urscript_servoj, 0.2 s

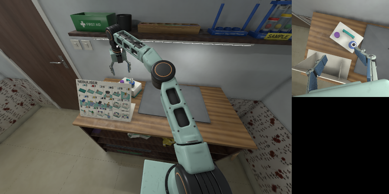R joints -16 66 81 39 -76 89 27, 626 418 288, 24 12 -96, 46 -89 0, 104. Torso joints 391. Base. Camera 0 146 689, 69 9 -72, 13 -99 0
servoj([-0.2786, 1.1574, 1.4152, 0.6749, -1.3199, 1.5553, 0.4672])
rq_move(63)
set_torso([0.391])
set_base([0.000, 0.000, 0.0000])

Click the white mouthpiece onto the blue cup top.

servoj([-0.2845, 1.1541, 1.4127, 0.6771, -1.3176, 1.5563, 0.4754])
rq_move(3)
